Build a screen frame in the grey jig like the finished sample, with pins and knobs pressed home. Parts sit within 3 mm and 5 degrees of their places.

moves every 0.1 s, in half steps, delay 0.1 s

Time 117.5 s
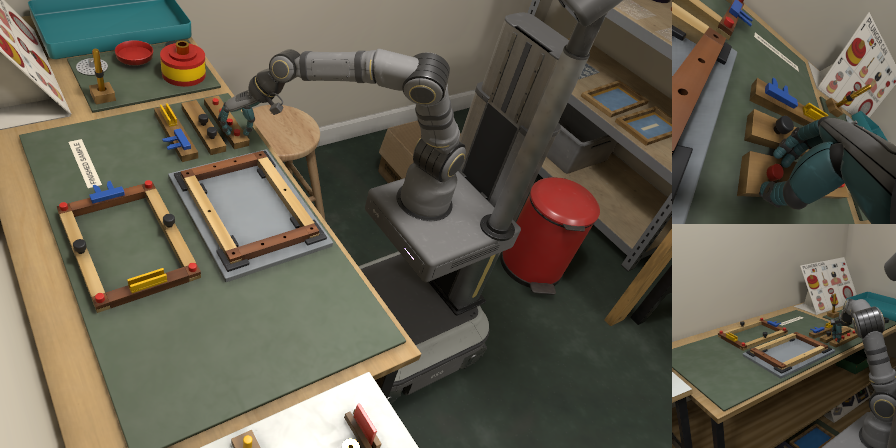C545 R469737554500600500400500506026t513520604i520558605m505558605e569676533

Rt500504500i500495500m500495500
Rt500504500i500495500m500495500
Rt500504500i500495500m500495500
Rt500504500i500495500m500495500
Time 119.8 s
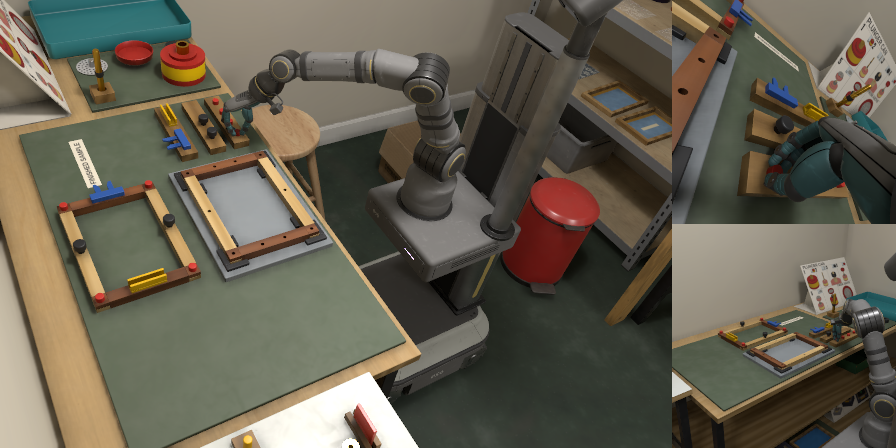C545 R469737554500600500400500506007t513528604i521547605m505549606e569676534

R502440477498496499500
R505444442500490500500
R508454402500484500500i498495498m500491496
R511470371500478500500e528496483
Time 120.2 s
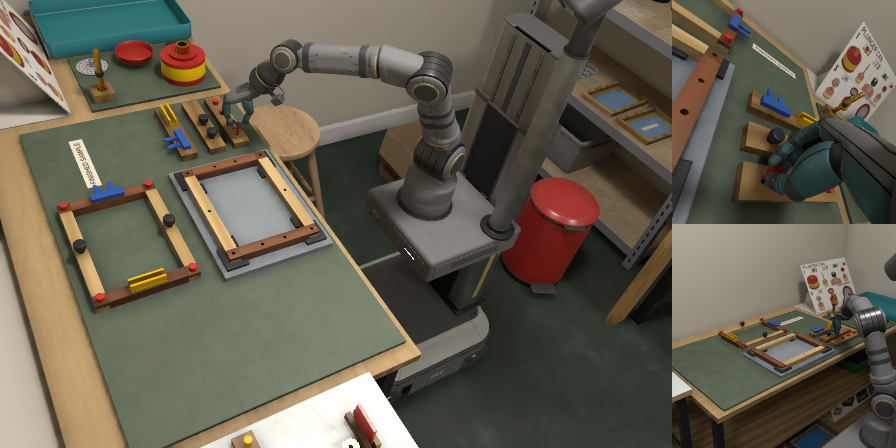C545 R469729550500600500400500503007t514528604i520546605m505549606e572674534

R513480355500474500500e524498477
R515488347500468500500e518502475
R513492344500466500500
R513494344498462499500t501514495i499494498m499490495
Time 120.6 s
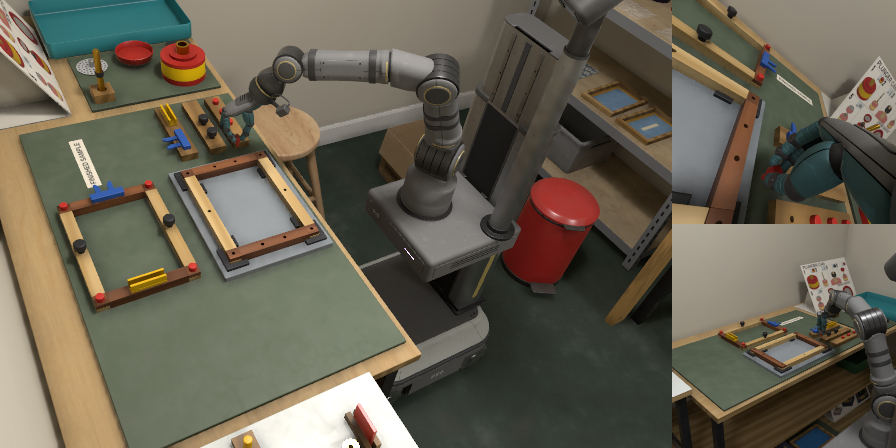C545 R471726528500600500401500489007t514528604i520547605m505549606e575674530

R513494344498460499500t500512496i499495498m499491496
R514492342498458499500
R516494343500458500500
R515494345500458500500
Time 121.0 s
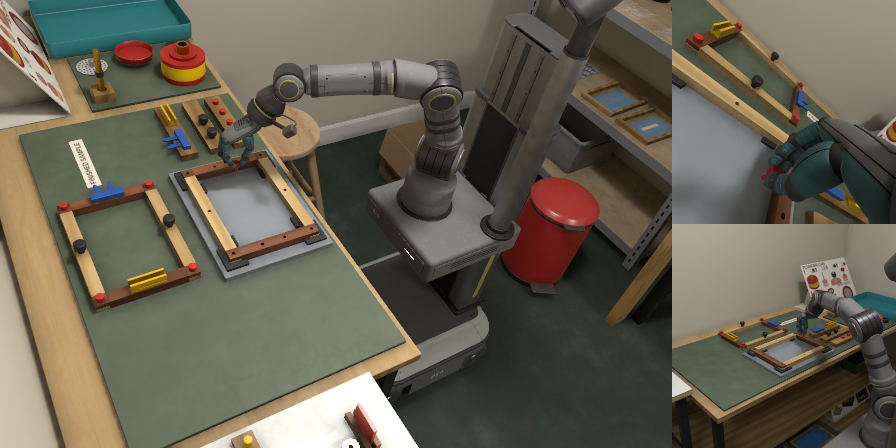C545 R473725505500600500405500469007t514528604i520547605m505549606e574676526

R515494345500460500500
R513494344498464499500t500513496
R513494344497468501500t500512496
R515500347497472501500t500514495i499494498m500490495
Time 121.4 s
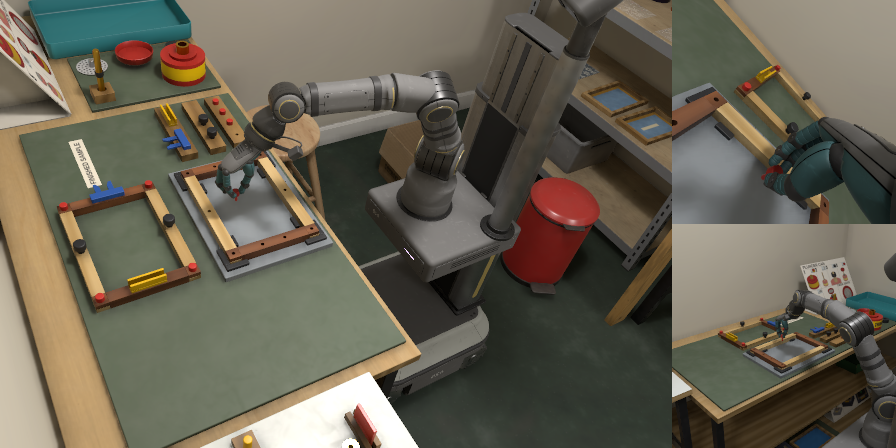C545 R475724481500600501413500450007t514528604i520547605m505549606e570681519

R513506355497476501500t500516494i498493497
R511520382498480499500t501518493m500489494e473546449
R508530413498486499500i498493497
R504526450
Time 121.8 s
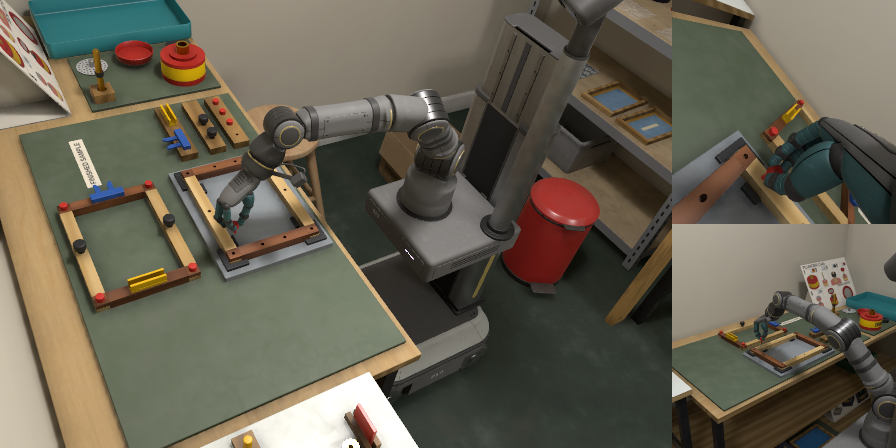C545 R477725460500600500420500440007t514528604i520546605m505549606e566687511

R503516475500496500500t500512496i499495498m500491496
R501506492
hold
hold
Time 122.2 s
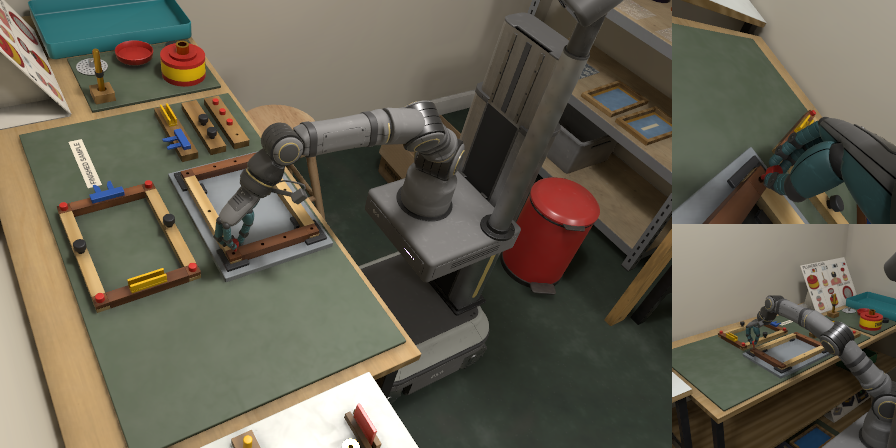C545 R478728455500600500422500438007t513528604i520546605m506549606e566689509

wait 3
R499498504
hold
hold
R497502503499500502500
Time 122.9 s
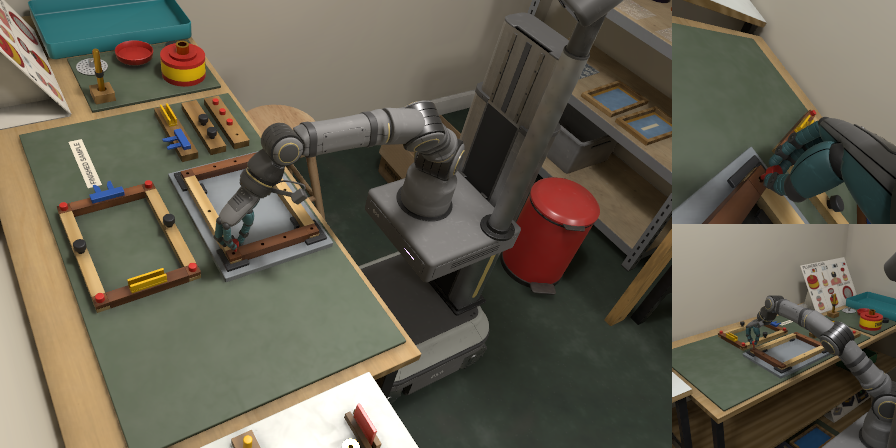C545 R478728455500600500422500438007t513528604i520546605m506549606e566689510

R494508504499500504500
R494514504i499496499
R495516502499500504500
R497514501
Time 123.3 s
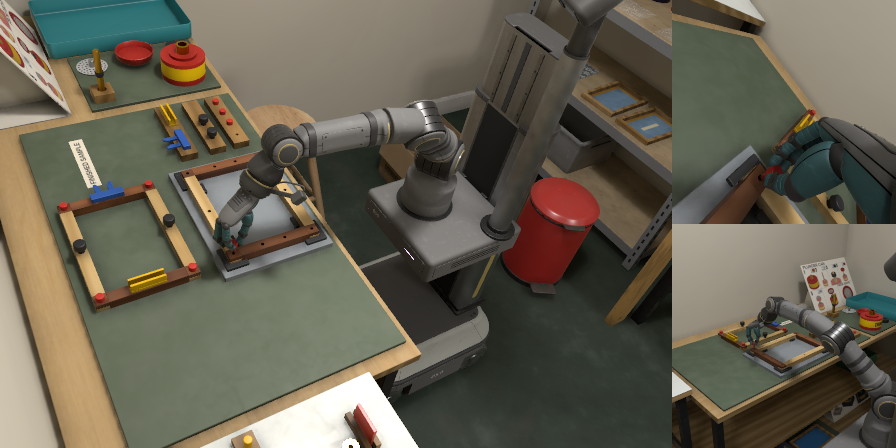C545 R477729456498600500422498438007t513528604i520547605m506549606e566688510

hold
hold
hold
hold
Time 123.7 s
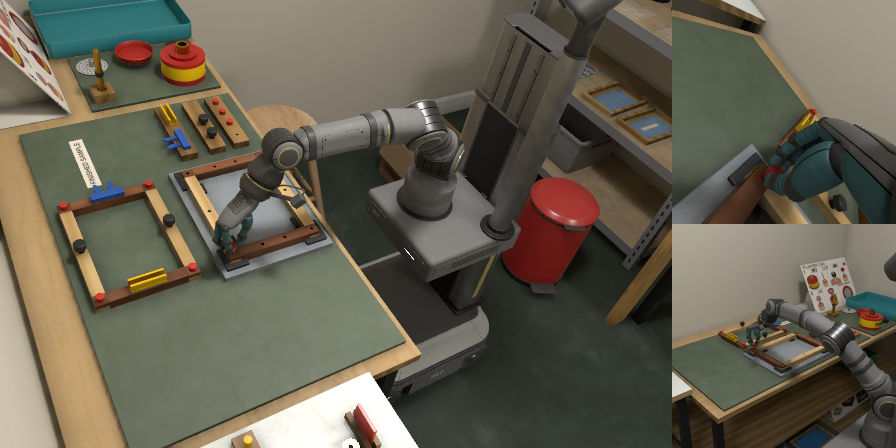C545 R477730455498600499422498438008t513528604i520547605m506549606e566688510

R499504502
R499510502
R499514502
R499514502t501515495i499494498m499490495
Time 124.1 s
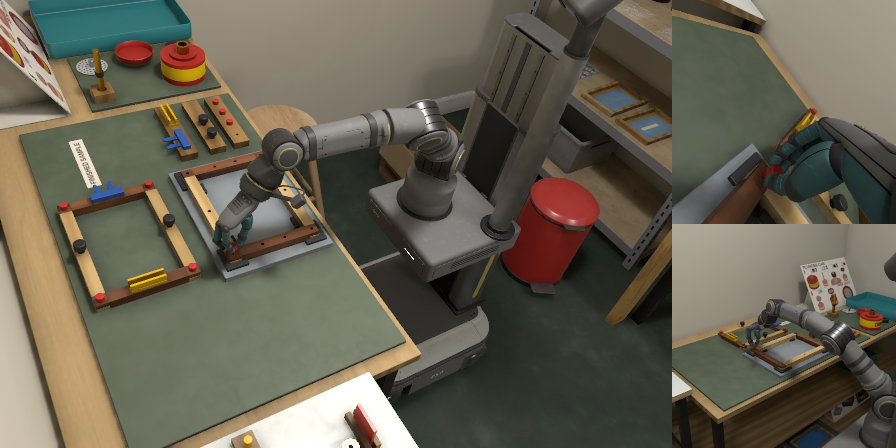C545 R477731456497600499422497438008t513528604i520547605m506549606e567688510

R500514500t501517494m498489494
Rt501518493i498493497m498488494
hold
hold
